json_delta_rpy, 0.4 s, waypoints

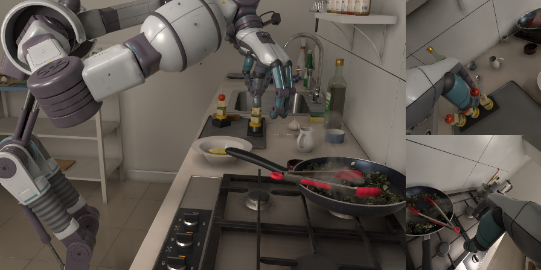R 627 -655 270, -3 -1 -100, 25 -97 1, 76, tips 21 10 153, 30 106 155, 5 106 155. L 778 -58 184, -3 -7 -100, -92 39 0, 13, tips 21 -35 153, 23 -79 155, 9 -56 78. Base. Camera 355 -1470 480, 14 94 -32, 99 -15 0

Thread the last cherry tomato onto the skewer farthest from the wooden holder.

{"right": {"position": {"x": 0.2, "y": -0.4, "z": -0.4}, "thumb": {"thumb_x": 0.1, "thumb_y": 0.1, "thumb_z": 0.0}, "index": {"index_x": 0.4, "index_y": 0.6, "index_z": 0.0}, "middle": {"middle_x": 0.1, "middle_y": -0.8, "middle_z": 0.2}}, "left": {"position": {"x": 0.7, "y": -0.3, "z": -46.4}, "grip": 0.00, "thumb": {"thumb_x": 0.9, "thumb_y": -8.3, "thumb_z": -1.8}, "index": {"index_x": 1.0, "index_y": 7.0, "index_z": -1.5}, "middle": {"middle_x": 0.0, "middle_y": 0.6, "middle_z": 0.6}}, "base": {"forward": 0.2, "left": 0.0, "turn_left": 0.0}}
